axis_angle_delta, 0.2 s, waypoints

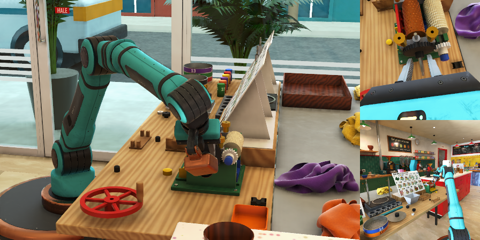R 644 -600 910, 11 61 -79, 99 -5 10, 36. Base. Camera 762 -1933 1414, -13 95 -30, 99 14 1

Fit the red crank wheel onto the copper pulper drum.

position: -1.5 -0.1 4.3; rotation: -0.72 0.03 0.69 20.1; gripper: 7.1
base: 0.0 0.0 0.0
